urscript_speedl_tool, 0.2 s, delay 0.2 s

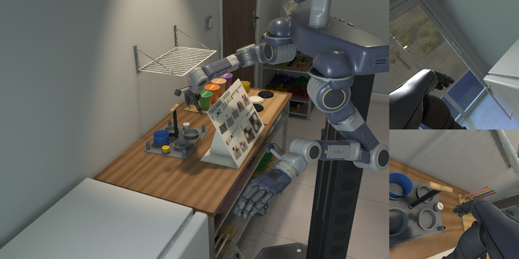R -37 795 1667, 20 97 14, -47 -3 88, 96, tips 15 -10 123, 24 104 125, 6 105 126, -10 40 66, -21 39 60. L 124 726 832, -39 87 -31, 68 50 54, 96, tips 15 12 123, 21 -106 124, 4 -106 125, -13 -107 122, -28 -104 102. Base. Camera 1009, -2 48 88, 100 5 0

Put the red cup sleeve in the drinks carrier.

speedl(in_tool([-0.002, 0.003, 0.002, 0.00, 0.00, 0.00]), a=5) # right
rq_move(0) # right
set_thumb([0.000, 0.000, 0.000]) # right
set_index([0.000, 0.000, 0.000]) # right
set_middle([0.000, 0.000, 0.000]) # right
set_ring([0.000, 0.000, 0.000]) # right
set_little([0.000, 0.000, 0.000]) # right
speedl(in_tool([0.003, 0.002, -0.003, 0.01, 0.00, 0.00]), a=5) # left
rq_move(0) # left
set_thumb([0.000, 0.000, 0.000]) # left
set_index([0.000, 0.000, 0.000]) # left
set_middle([0.000, 0.000, 0.000]) # left
set_ring([0.000, 0.000, 0.000]) # left
set_little([0.000, 0.000, 0.000]) # left
set_base([-0.149, -0.210, 0.02])
